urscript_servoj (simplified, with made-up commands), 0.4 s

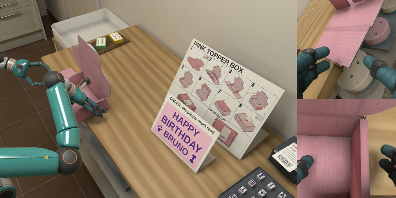R joints 83 39 -41 111 38 -108 149, 578 -90 37, 55 -6 -83, 7 -99 11, 99, tips 0 -59 145, 12 58 147, -12 58 147. L joints 12 48 14 133 63 -50 36, 482 254 11, 73 -52 -44, -66 -40 -64, 50, tips 0 34 146, 12 -33 146, -12 -33 147. Torso joints 390. Base. Camera 282 -934 912, 41 60 -69, 83 -56 0
right: servoj([1.4493, 0.6761, -0.7236, 1.9356, 0.6600, -1.8810, 2.5954])
right: rq_move(54)
right: set_thumb([0.000, -0.059, 0.145])
right: set_index([0.012, 0.058, 0.147])
right: set_middle([-0.012, 0.058, 0.147])
left: servoj([0.2127, 0.8432, 0.2454, 2.3177, 1.1066, -0.8771, 0.6335])
left: rq_move(155)
left: set_thumb([0.000, 0.034, 0.146])
left: set_index([0.012, -0.033, 0.146])
left: set_middle([-0.012, -0.033, 0.147])
set_torso([0.390])
set_base([0.000, 0.000, 0.0000])

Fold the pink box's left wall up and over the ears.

right: servoj([1.4513, 0.6643, -0.7332, 1.9121, 0.6779, -1.8778, 2.5879])
right: rq_move(52)
right: set_index([0.012, 0.057, 0.146])
left: servoj([0.2728, 0.8488, 0.2130, 2.2785, 1.0943, -0.8873, 0.6454])
left: rq_move(154)
left: set_middle([-0.012, -0.032, 0.147])
set_base([0.000, 0.000, 0.0001])
